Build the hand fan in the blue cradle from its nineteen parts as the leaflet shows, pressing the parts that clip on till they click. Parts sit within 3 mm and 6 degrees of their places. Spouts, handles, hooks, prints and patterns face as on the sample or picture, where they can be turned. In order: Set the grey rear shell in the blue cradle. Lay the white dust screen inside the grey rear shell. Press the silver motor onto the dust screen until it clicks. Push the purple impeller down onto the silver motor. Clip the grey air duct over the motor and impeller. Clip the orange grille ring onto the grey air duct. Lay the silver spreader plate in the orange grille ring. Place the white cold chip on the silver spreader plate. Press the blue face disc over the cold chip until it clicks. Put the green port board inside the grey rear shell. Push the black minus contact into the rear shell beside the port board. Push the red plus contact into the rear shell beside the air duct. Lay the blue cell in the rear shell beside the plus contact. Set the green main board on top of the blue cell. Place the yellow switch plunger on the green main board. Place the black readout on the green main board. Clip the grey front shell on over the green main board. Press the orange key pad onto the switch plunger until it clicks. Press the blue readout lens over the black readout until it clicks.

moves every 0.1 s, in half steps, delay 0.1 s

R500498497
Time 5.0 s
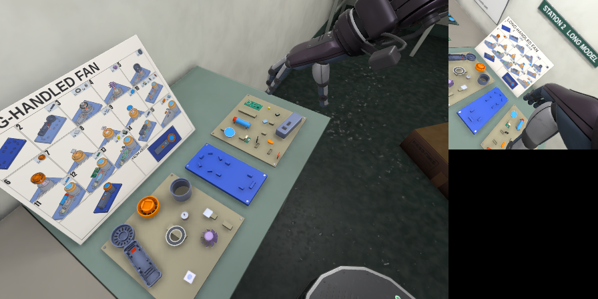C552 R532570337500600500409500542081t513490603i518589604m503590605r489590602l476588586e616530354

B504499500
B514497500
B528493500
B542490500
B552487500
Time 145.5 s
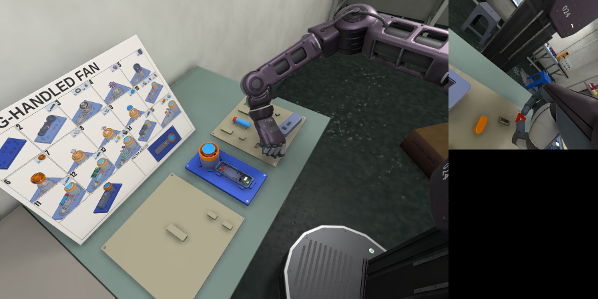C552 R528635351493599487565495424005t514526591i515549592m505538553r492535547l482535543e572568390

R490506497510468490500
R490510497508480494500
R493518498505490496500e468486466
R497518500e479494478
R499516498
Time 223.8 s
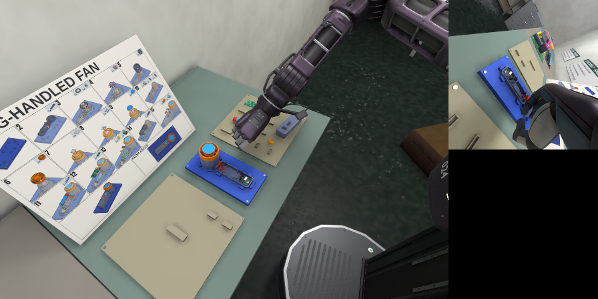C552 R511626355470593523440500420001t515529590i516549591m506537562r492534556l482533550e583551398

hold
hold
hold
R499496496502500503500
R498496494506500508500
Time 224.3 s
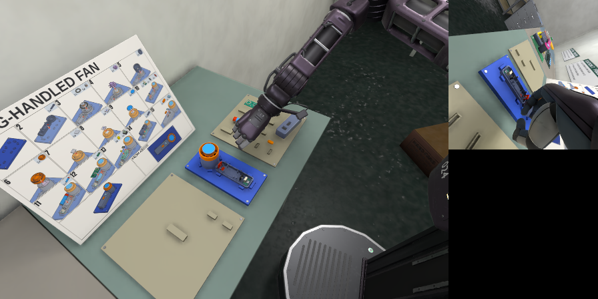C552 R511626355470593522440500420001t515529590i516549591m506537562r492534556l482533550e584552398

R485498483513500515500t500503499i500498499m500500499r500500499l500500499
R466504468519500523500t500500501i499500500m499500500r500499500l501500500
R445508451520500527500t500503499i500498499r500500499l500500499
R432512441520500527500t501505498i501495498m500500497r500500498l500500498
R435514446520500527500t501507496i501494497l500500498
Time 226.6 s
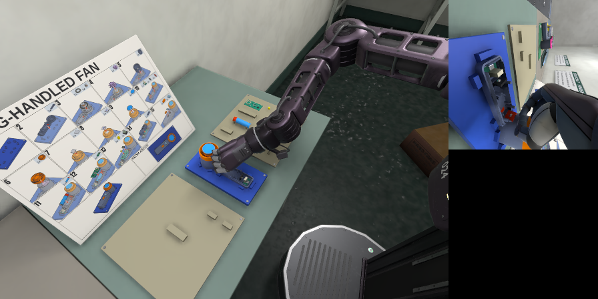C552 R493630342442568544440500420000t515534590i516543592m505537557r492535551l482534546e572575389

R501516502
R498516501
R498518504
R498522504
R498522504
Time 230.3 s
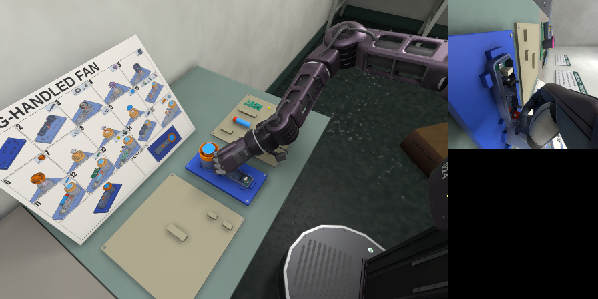C552 R492632342442568544440500420000t514535590i516543591m505538553r491536547l482535543e571576389

R500466497496500495500t500496501i499505501m500499508r500498507l501498506
R502444499493500490500t500493501i499507501m500499505r500499504l500499504
R504430509487498482500t499487501i498513500
R509428523483496477500i499511500m500500502r500500502l500500501
R518448549480498473500i499507500
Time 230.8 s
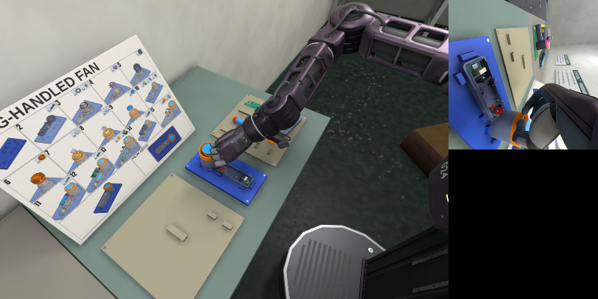C552 R493620344449577538441500419010t514523591i514556591m506536560r491534553l481534548e573562391

R529474570482498471500t500497500m500500503
R534496584482498471500r500500502l501500501e540432518
R533504585482500476500r500500501e542474524
R532510588482500476500e550522535
R540516595480498473500l500499501e557554540
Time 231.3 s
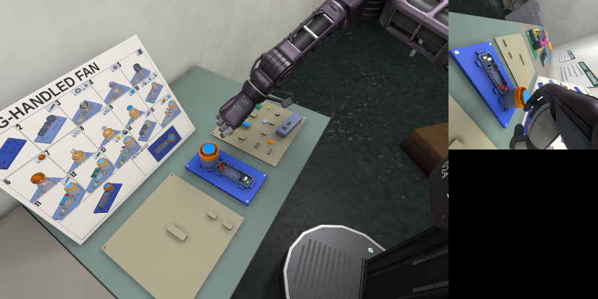C552 R501619364467591524441500419014t514521591i514558591m506536563r492534555l482533549e583551398

R544514597480496473500
R543516593481496474500
R534518574483496477500
R519520546487498482500
R507516520493498488500
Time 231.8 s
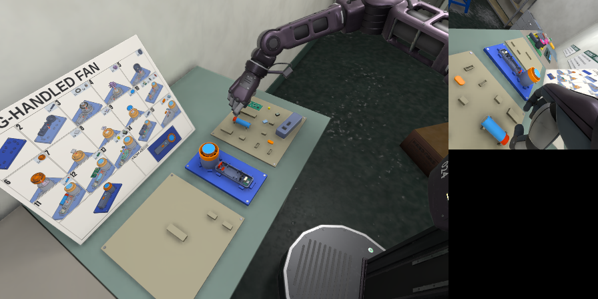C552 R510623384486599508443499418014t514521591i514558591m506536563r492534555l482532550e591563403

R502508503
hold
hold
hold
R500522497
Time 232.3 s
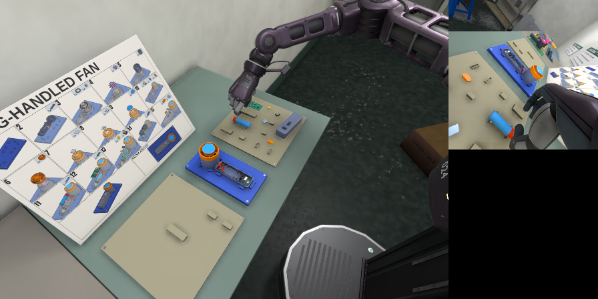C552 R511624385489599508444500417014t514521591i514558591m506536563r492534555l482532550e590564402

R500544497
R502560499e489530495
R500556500e488526494
R502546499
R500528497
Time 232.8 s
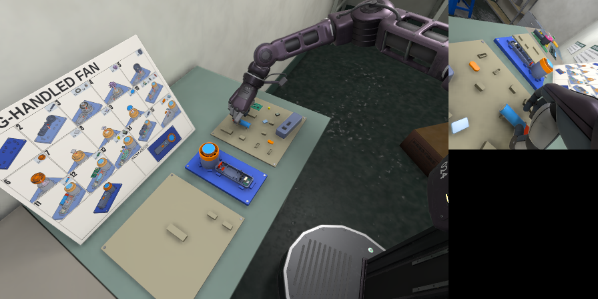C552 R511636385489599508444500417014t514521591i514558591m506536563r492534555l482532550e588570401

R500512497
R500502497
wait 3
Rt501505500i501495500
hold
Ri501495500
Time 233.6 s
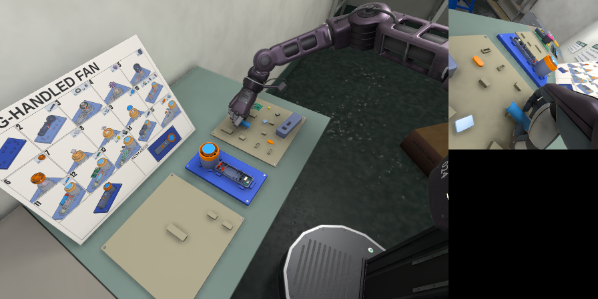C552 R511638385489599508444500417010t514523591i515556592m506536563r492534555l482532550e588571401

Rt500502500i500495500
Ri500495500
Rt500498500i500499500
Rt500500499i500498499m500500499l500500499
Rt500504497i501496497m500500498r500500498l501500498
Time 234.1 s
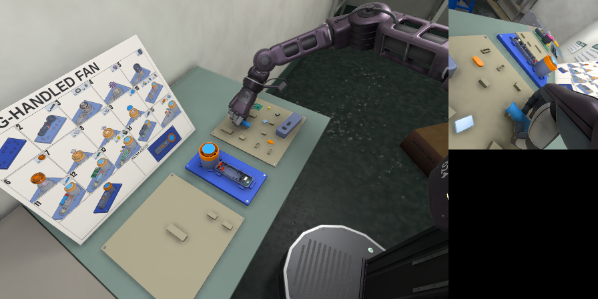C552 R511638385489599508444500417007t515524591i515551592m506536563r492534555l482532550e588571401

Rt500506497i501494497m500500497
Rm500500497r500500497l501500498
Rt500506498i501493497m500500497l501500498
Rm500500497r500500498
Rt501506498r500500498l500500498
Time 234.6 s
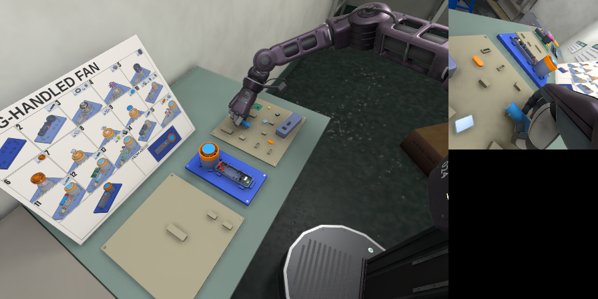C552 R511638385489599508444500417006t514525590i515551592m506536558r492534552l483533547e588571401

Rm500500497r500500498l500500498
hold
Rm500500498r500500498l500501498
R502492499
R501480494m500501498r500501498
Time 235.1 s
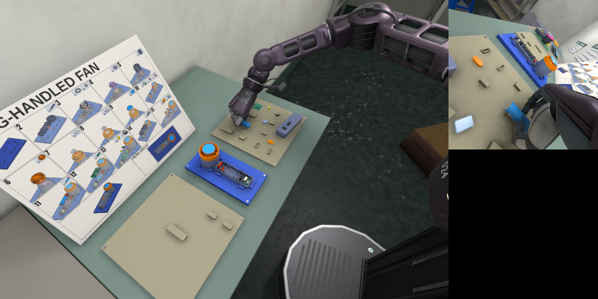C552 R511638385489599508444500417006t515525591i515550592m506536554r492534549l482533544e588571401

R497462480
R493450456
R486448426e484460495
R481452407499498498500e472458486
R478456395e462454478
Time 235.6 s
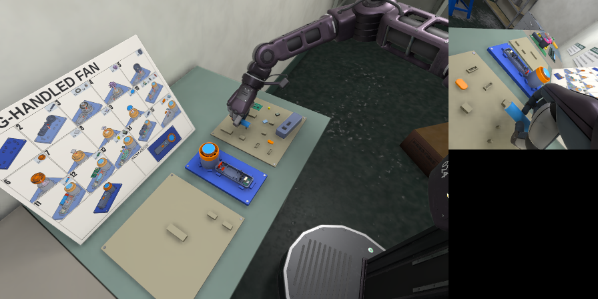C552 R508627373489599508444500417006t515525591i515550592m506537553r492534548l482534544e586563400

R478458392
R479458394
R481458393
R480464398500498500500e452458458
R482474404
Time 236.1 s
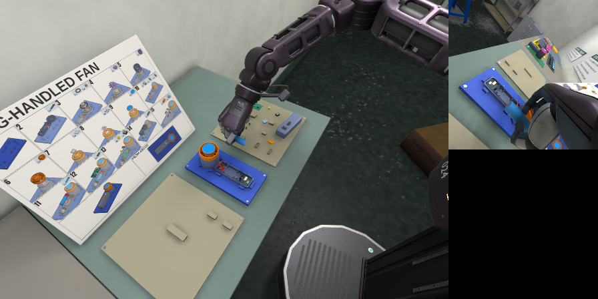C552 R503618348489599507445500417006t515525591i515550592m506537553r492534548l482534544e575552392

R484504425
R492536452499500498500
R496554478
R500552493
R502532496
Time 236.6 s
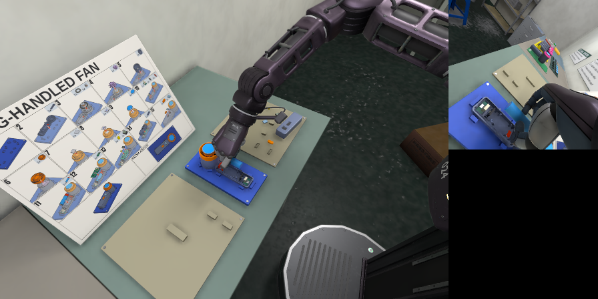C552 R501625337490599507445500416006t515525591i515550592m506537553r492534548l482534544e567554386

hold
R500500497
hold
hold
hold
R500516497498496497500
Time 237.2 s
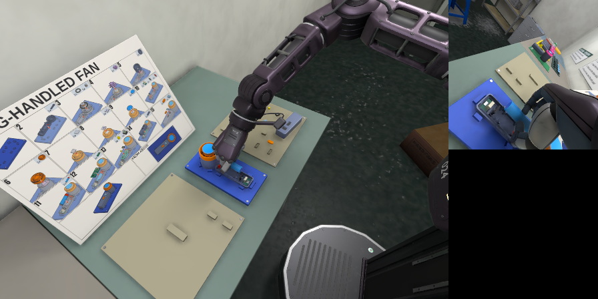C552 R501627337490599507445500416006t515525591i515550592m506537553r492534548l482534544e567555386

R499532498496494495500
R500538500496496495500e492534496
R499528498
R500518497
R500512497
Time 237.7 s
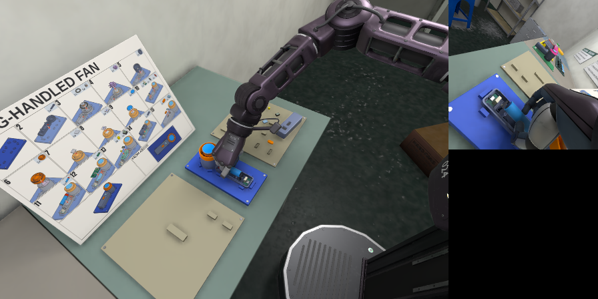C552 R500634337493600504447500415006t515525591i515550592m506537553r492534548l482534544e566562385

R502506499
hold
Rt499507497r500501499l500501499
R500500497
hold
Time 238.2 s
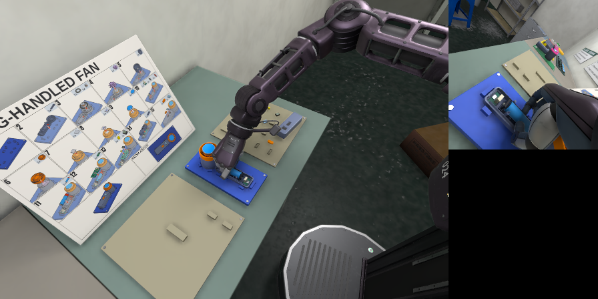C552 R500635337493600504447500415006t515525591i515550592m506537553r492535547l482534543e566562385

Rt500503498i501496498
Rt501500500i500499500r500499500l500499501
Rt500498500i500502500
Rt499495500i499505500
Rt499495500
hold
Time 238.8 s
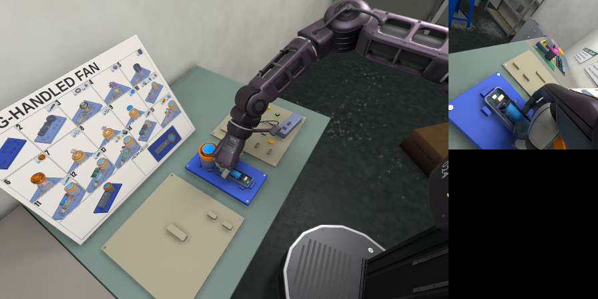C552 R500635337493600504447500415011t514522591i515553591m506537553r492534548l482534544e566563385

Rt500499500i499502500
Rt500501500i499502501
R503492498502500503500
R503474498505498506500
R505460506508498514500i499503500m500499504r500500503l500500501
R505454524513496521500i500502500m500500505l501499504
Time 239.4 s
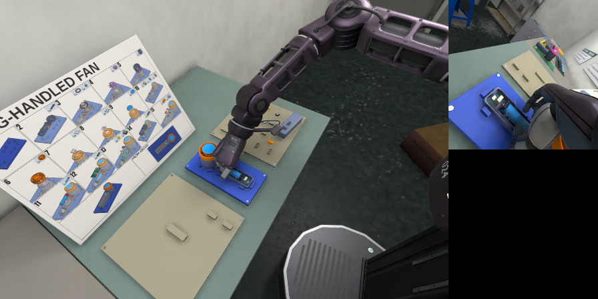C552 R501632337490599506448500415013t514521591i514556592m506537553r492534548l482534544e567558386

R505460544516496525500m500500506r500500506
R503470562516496525500m500500505l500500502
R504482559514496522500m500500504r500500504l500500501
R507490544509496516500l500500501
R507496522507498510500
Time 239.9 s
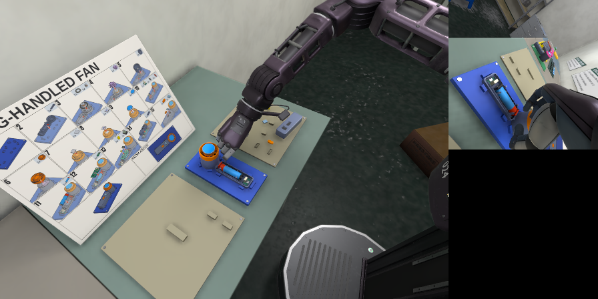C552 R501624349470594517451500413014t514521591i514558592m506537561r492534555l482533548e575552392

R505498506l500500501
R502498499501500502500l500500502
Rm500500501
hold
R500498500
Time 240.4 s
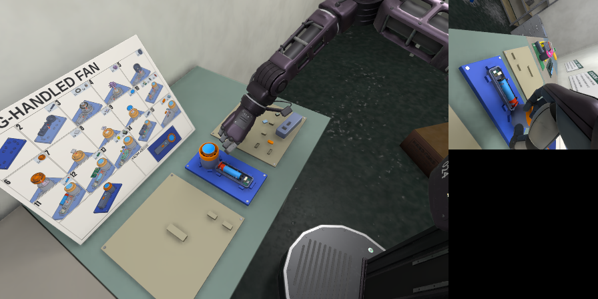C552 R502624351467593518451500413014t514521591i514558592m506537562r492534555l482533550e576551393

R502486503498500497500
R507474512495502494500t499495500i499505500
R517474544492504489500
R530484575491504487500
R538496599489504485500t500498500
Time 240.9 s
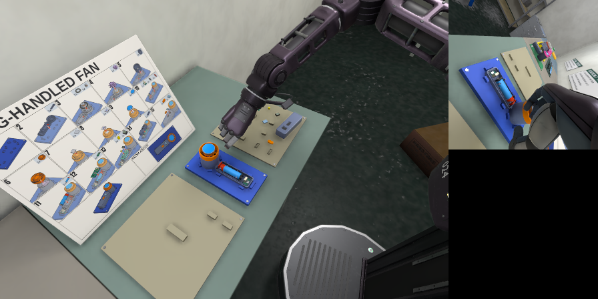C552 R504620357473595515450499414020t513517591i514562592m506537563r492534555l482533550e583555398

R541502606489502485500e558532532
R542508608491504484500
R542508608491504484500
R542508608489504485500
R541510606489504485500
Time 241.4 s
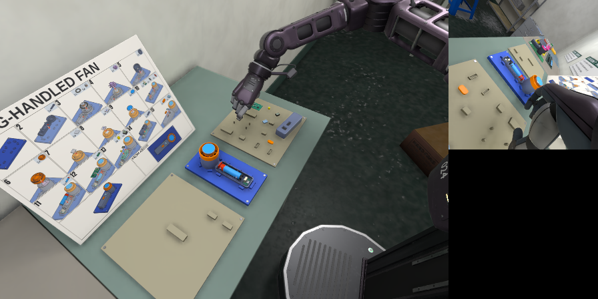C552 R514622383485599507447498415022t513515591i513563592m506537563r492534555l482533550e595562404

R541512604489504485500e512518503
R538514596492504486500e494514499
R526516570492502489500
R514518539493502490500
R505512514
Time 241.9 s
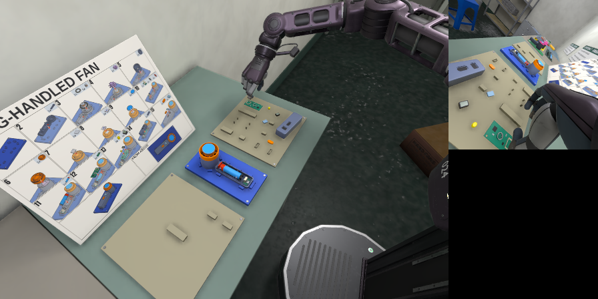C552 R523625405496600498444496417022t513515591i513563592m506537563r492534555l482533550e594567404

hold
R500498497502500499500
hold
R500498497
R502510499
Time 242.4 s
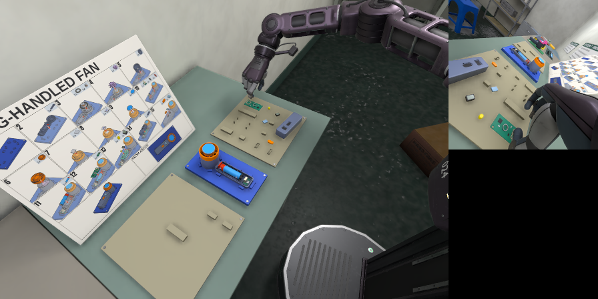C552 R523626407498600497444496417022t513515591i513563592m506537563r492534555l482533550e593568403

R502530499
R500548497
R500560497
R500554497
R500538497
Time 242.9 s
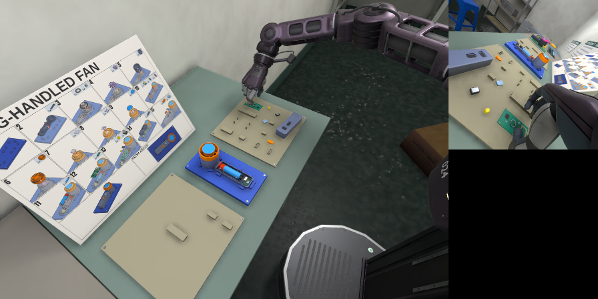C552 R523636407498600497444496417022t513515591i513563592m506537563r492534555l482533550e591574402

R500518497
hold
Ri500501499
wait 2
Rt501505500i501495500
hold
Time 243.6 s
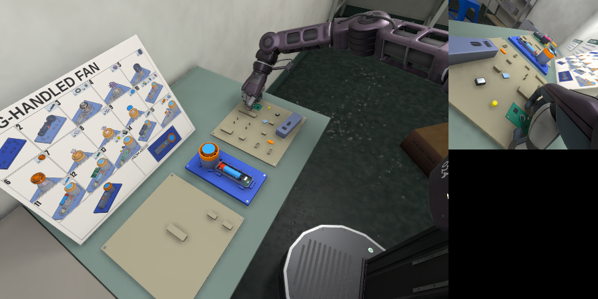C552 R523640407498600497444496417022t513516590i514563591m506537563r492534555l482533550e591575401

hold
Ri500495500
R500500497
Rt500499500i499500500
Rt500501500i501498499m500500499l500500499
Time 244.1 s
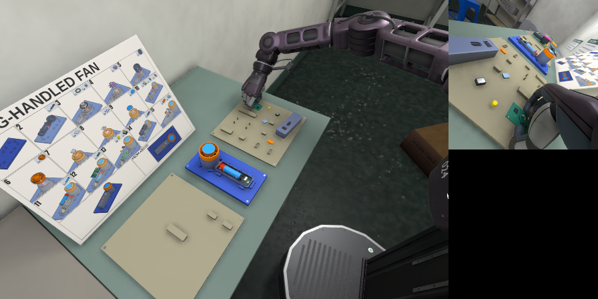C552 R523640407498600497444496417015t514519590i514557592m506537563r492534555l482533550e591575401

Rt500504499i501496498m500500497r500500497l501500498
Ri501495498
Rt500506499i501493498m500500497l501500498
Rm500500497r499500498l500500498
Rr499500498l500500498
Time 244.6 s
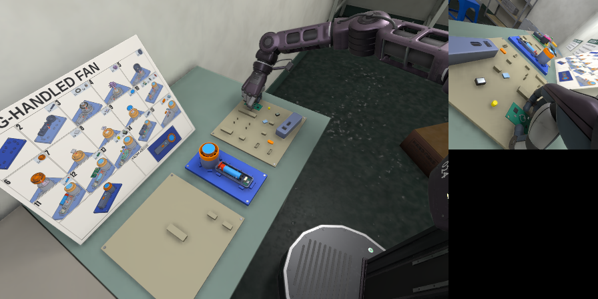C552 R523640407498600497444496417015t514520591i515557592m506537558r492534552l483533547e591575401

Rm500500497r500500498l500500498
hold
R500496497m500500498r500500498l500501498
R502488496m500500498r500500498
R497474482
R489458458e507466510
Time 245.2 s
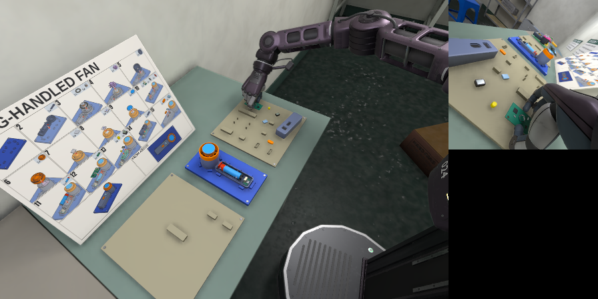C552 R523638406498600497444496417015t514520591i515557592m506537554r492534549l482534544e592574402

R480452428t500506497m500501498r500501499l500501499
R472454404
R470460391
R468464385e481468494
R466466386499500498500r499501499e472466486
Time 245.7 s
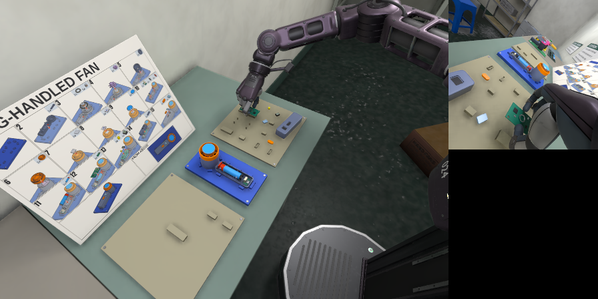C552 R517628384498600498444497417015t514520591i515557592m506538552r492535548l482535543e591565403

R465466384e461466481
R466466386e459472478
R468466385498500501500e457472475
R468470385e452470468
R467472383e443468460
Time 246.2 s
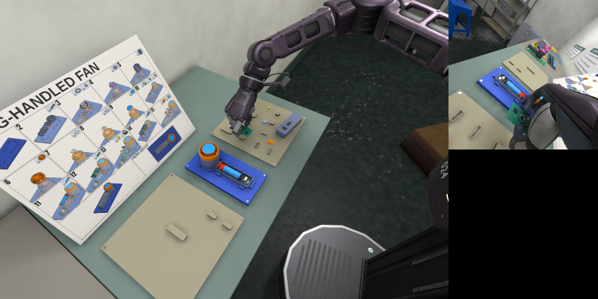C552 R508620356498600497444496417015t514520591i515557592m506538552r491536547l482535543e580557396

R470490391e443476455
R473514406
R480538433
R489550461
R498544484
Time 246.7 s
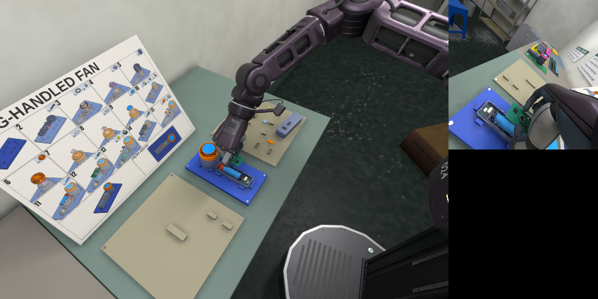C552 R502624336499600497444496417015t514520591i515557592m506538552r491536547l482535543e568557387

R501524494500500500500
hold
hold
hold
R500512500499498498500
R500524500
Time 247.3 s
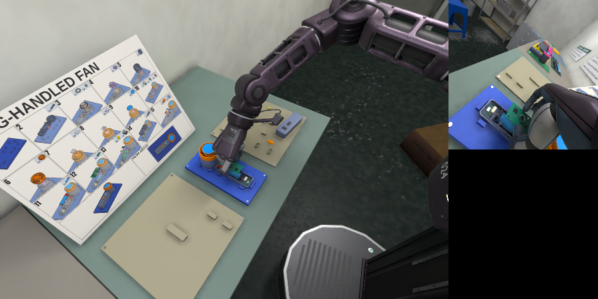C552 R502627336499600496444496417015t514520591i515557592m506538552r491536547l482535543e567560387

R502526499500498497500
R500518497
R502512496
R500510497
hold
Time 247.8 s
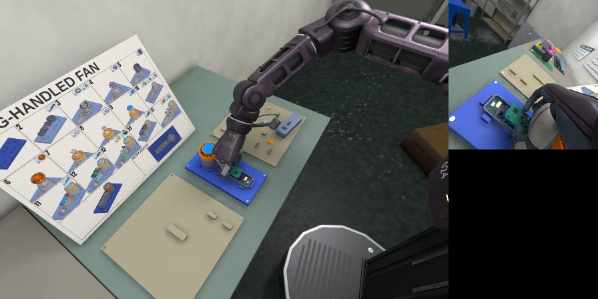C552 R502633336500600496445497417015t514520591i515557592m506538552r491536547l482535543e567564386

R500502497
hold
hold
Rt500503499i500496499
Rt501500500i500499500
Rt500498500i500502500
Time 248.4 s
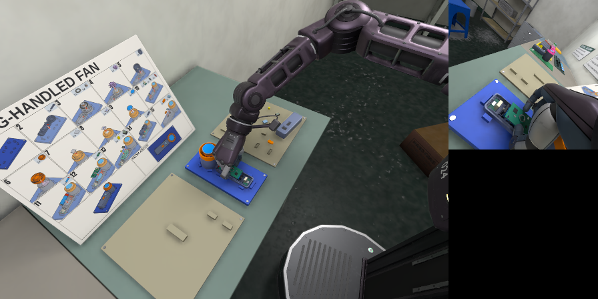C552 R502633336500600496445497417015t514520591i514557592m506538552r491536547l482535543e567564386

Rt499495501i500505500
Rt499496500i500506500
Rm500499504r500498502l500499503
Rm500499505r500499505
Ri499500499m500500505r500499504l501498503
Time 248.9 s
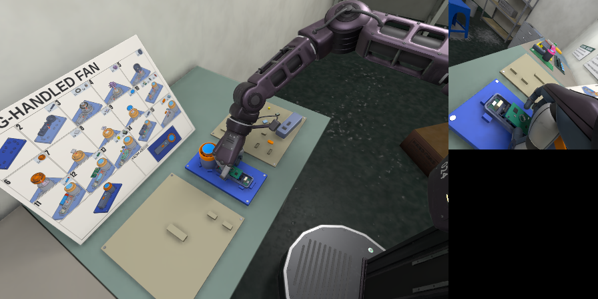C552 R502633336500600496445497417022t514516591i514563592m506537556r491534549l481534545e567564386

R503484500m500500505l501499504
R504460505m500500505r500500502e506468505
R513444521501502502500t500506500i500495500r500500504l500500503
R525452544501506502500
R539470573502506499500i500495500
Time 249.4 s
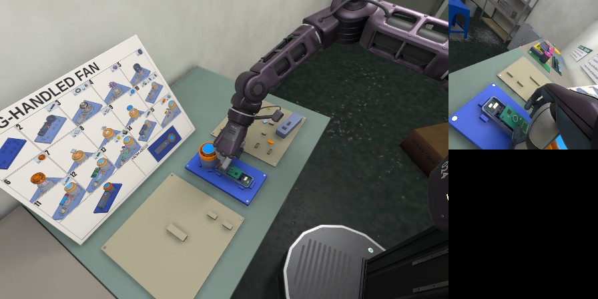C552 R504625340499600497444497417016t514520591i514559592m506537562r491534555l482533550e571557389

R550488595502506499500i501495500
R555500606502506499500i501495500e578502552
R558506609502506499500t500501500
R555504606502506499500t501503500
R555506609502506499500t501502500
